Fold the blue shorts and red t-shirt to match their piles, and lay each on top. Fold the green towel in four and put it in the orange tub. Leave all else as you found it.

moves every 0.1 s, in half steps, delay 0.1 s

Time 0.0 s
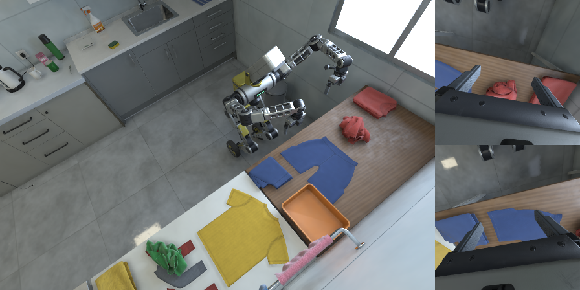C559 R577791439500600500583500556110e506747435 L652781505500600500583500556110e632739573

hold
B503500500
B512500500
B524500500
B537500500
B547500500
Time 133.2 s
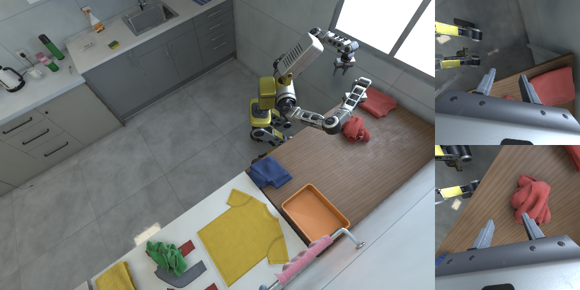C559 R671789466500600500600500497060e620754415 L678789543500600500600500496051e639747604

B552500499
B543500500
B530500500
B515500500
B504500497
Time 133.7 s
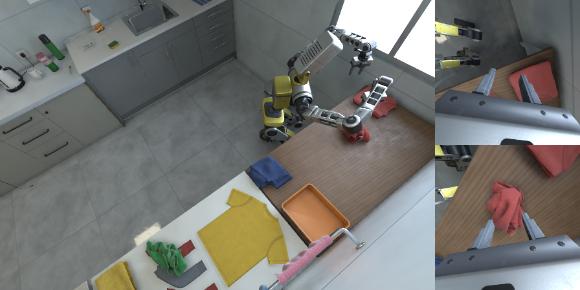C559 R694789465500600500600500496060e646754414 L702789542500600500600500496051e665747603

B499500491
B499500481
R500500500 B500500470
R499500499 L500500497 B500500460
R499500499500502500500 B501500452
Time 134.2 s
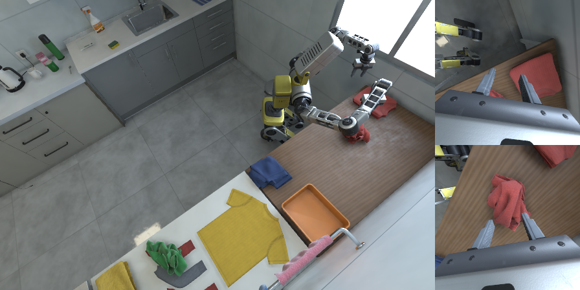C559 R689789458500600500599500490060e640754411 L703789535500600500599500489051e670747599

B501500444
B501500437
R499500499 B500500431
L499500499 B500500426
R499500499 B500500422
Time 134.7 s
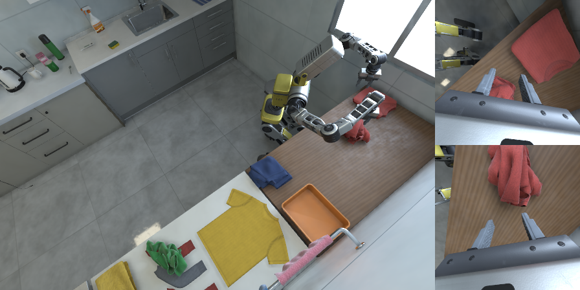C559 R674789439500600500595500469060e615754403 L703789511500600500595500469051e685747580

B500500420
B500500420
L500500500 B500500420
B500500422
B500500425
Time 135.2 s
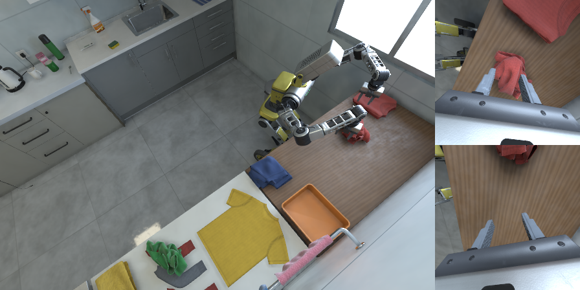C559 R646789418500600500582500442060e579754401 L695789478500600500582500442051e698747549

B500500430
B500500435
B500500442
L501500501 B500500450
B500500459
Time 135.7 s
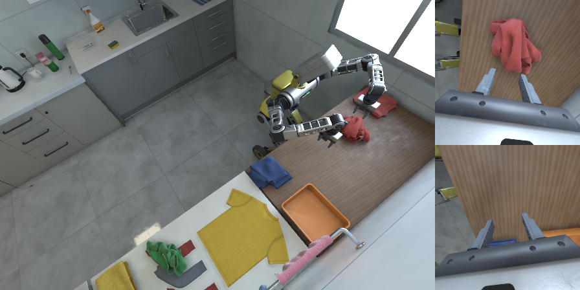C559 R615789407500600500563500422060e548754408 L679789452500600500563500422051e701747521

R503500500 B500500468
B500500478
L501500501 B500500489
R501500501
L501500501
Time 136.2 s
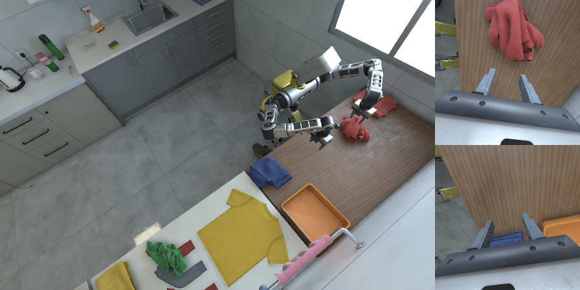C559 R605789405500600500555500417060e537754413 L673789444500600500556500417051e701747509

hold
hold
L506508494500500500497
L513516490500500500496
L518522487
L521522484500500500497
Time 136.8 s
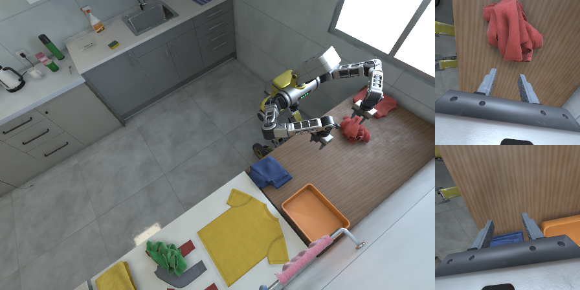C559 R606789405500600500556500417060e537754413 L674791443500600500556500417047e701749509

L524524482
L524528482500500500497
L525530480
L527530479
L527532479
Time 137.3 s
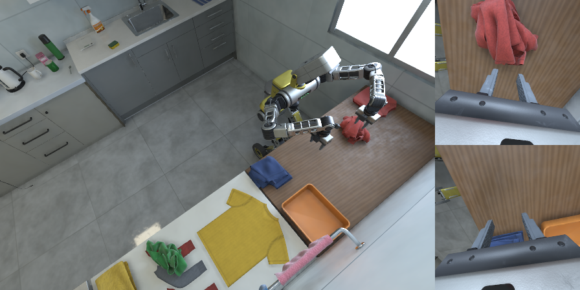C559 R606789405500600500556500417060e537754413 L681798439500600500556500417041e702753507

L525534480500500500495
L523532480
L521532482e499510490
L518530484
L516530487499500499500
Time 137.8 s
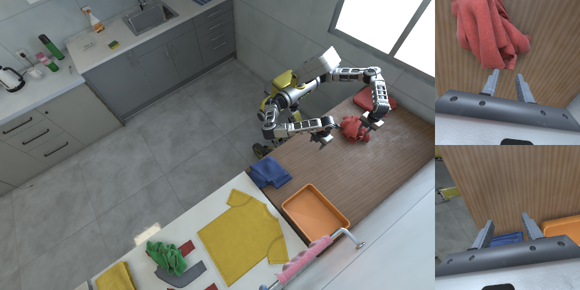C559 R606789405500600500556500417060e537754413 L687806433500600500556501417036e702758503

L511530492
L508528494500500500497
L504528499500500500497
L500528500
L500528500
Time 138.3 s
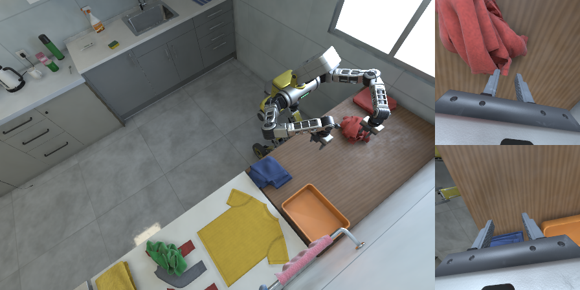C559 R606789405500600500556500417060e537754413 L690814431500600500556500417033e703761502

L500530500
L500530500
L500528500
L500526500
L499526501
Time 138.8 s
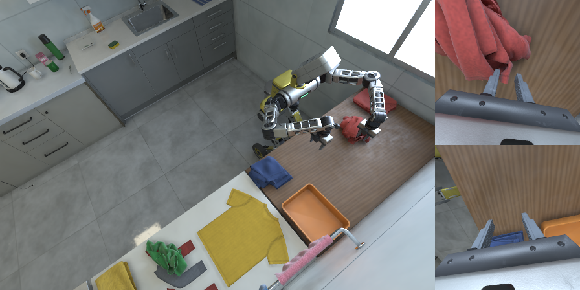C559 R606789405500600500556500417060e537754413 L690822431500600500556500417033e704765502

L499524501e500502500
L500522500e500502500
L500516500
L500512500
L500506500
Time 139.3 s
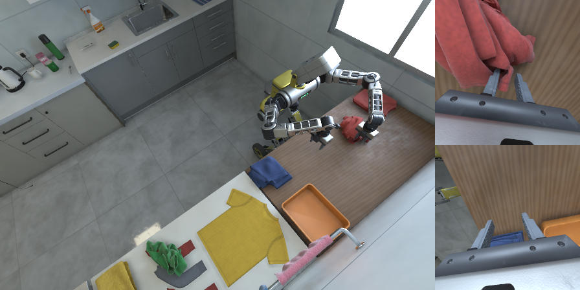C559 R606789405500600500556500417060e537754413 L690828431500600500556500417033e704767502

hold
hold
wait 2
L500500500500500500493
L499502501500500500484
hold
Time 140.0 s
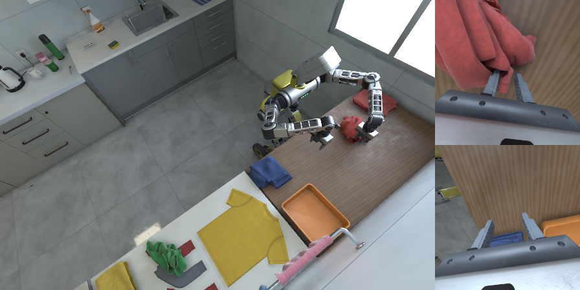C559 R606789405500600500556500417060e537754413 L690829431500600500556500417033e704767502

L500502503500500500492
L500502503
L499502501500500500495
L499502501
L497502503
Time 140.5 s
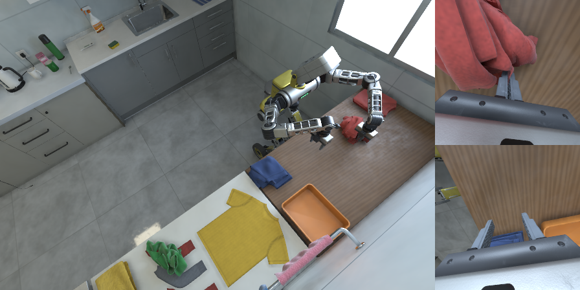C559 R606789405500600500556500417060e537754413 L690830432500600500556500417002e705768502

hold
hold
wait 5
L500490500
L500480500
L501474499
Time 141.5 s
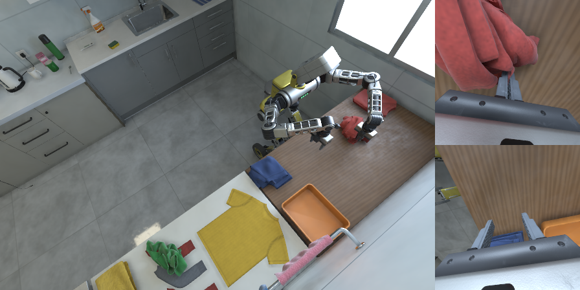C559 R606789405500600500556500417060e537754413 L689829432500600500556500417002e705767502

L501472499
L500468500
L499464501
L500464500
L500464500
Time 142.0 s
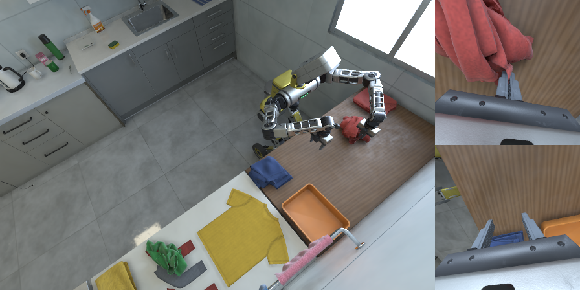C559 R606789405500600500556500417060e537754413 L689821432500600500556500417002e704764503

L499462501
L499460501e493476504
L497458503499500499500
L497454506497500497500
L494452508
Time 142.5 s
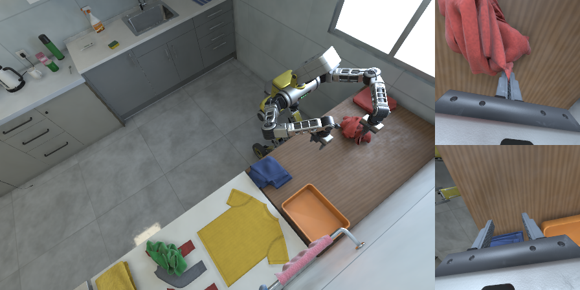C559 R606789405500600500556500417060e537754413 L689810432500600499556499417002e703759503

L494448508496500499500
L493448510494500497500
L494446511496500496500
L493446513496500496500e493470513
L492448511494500497500e493470516
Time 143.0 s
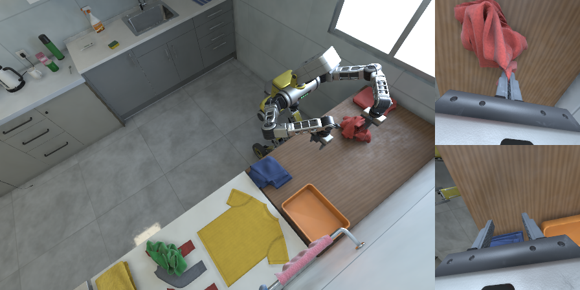C559 R606789405500600500556500417060e537754413 L688798435503600496556495417002e702753507

L493448513494500497500
L493448513496500496500
L492450511496500496500
L492452511494500497500
L492456511494500497500
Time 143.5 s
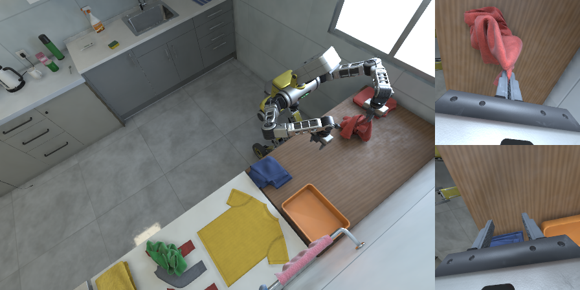C559 R606789405500600500556500417060e537754413 L685782438507599491555489418002e701746511

L494458511
L494462508497500497500
L494468508497500497500e492480511
L494474506497500497500
L496480504497500497500
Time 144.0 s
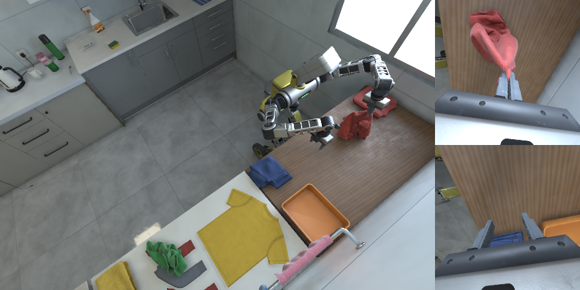C559 R606789405500600500556500417060e537754413 L684772441509599487555484418002e699742513

L499490501
hold
hold
L500500500
hold
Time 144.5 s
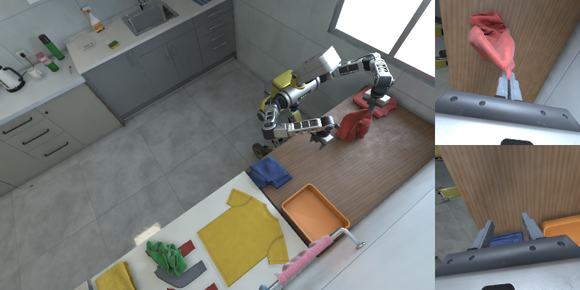C559 R606789405500600500556500417060e537754413 L683769442510598486555483418002e698740514

hold
hold
hold
hold
hold
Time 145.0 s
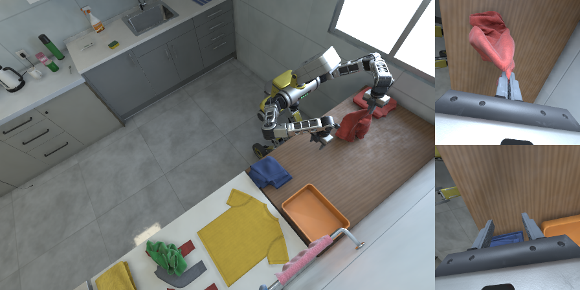C559 R606789405500600500556500417060e537754413 L683769442510598486555483418002e698740514

hold
hold
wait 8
L500498500
R500494500e500494500 L500492500e501494501
R500482500e500484500 L500482500e501484501
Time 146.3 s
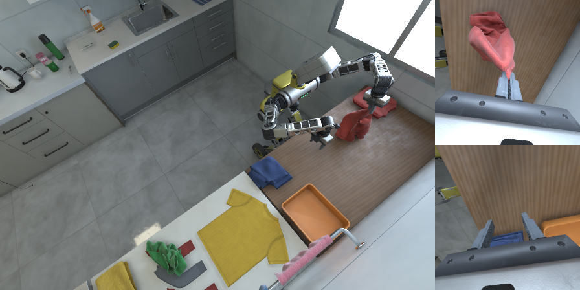C559 R606789405500600500556500417060e537754413 L683769442510598486555483418002e698740514

R500472500e500472500 L500474500e501472501
R500464500e500462500 L500464500e501464501
R500456500e500456500 L500454500e500456503
R500448500e501452501 L500446500e497452500
R500446500e501452501 L499446501e497452500
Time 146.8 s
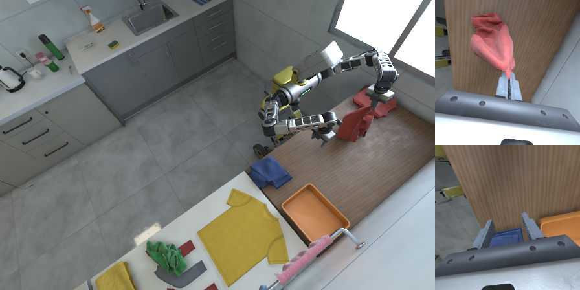C559 R606779405500600500556500417060e537746413 L683759442510598486555483418002e698732514

R500450500e501454501 L499450501e499454501
R500454500e500456500 L500454500e500456500
R500458500e500456500 L501456499e500458500
R500458500e500458500 L500458500e500458500
R500460500e500460500 L500460500e501458501
